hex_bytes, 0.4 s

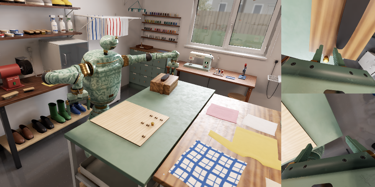R -340 582 951, 1 100 0, -77 0 -64, 110. L 393 610 1904, 0 100 0, -90 0 44, 33. Base. Camera 757, 3 42 91, 100 -7 0

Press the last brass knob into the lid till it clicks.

800800800800800800000800800800800800800B24820791801
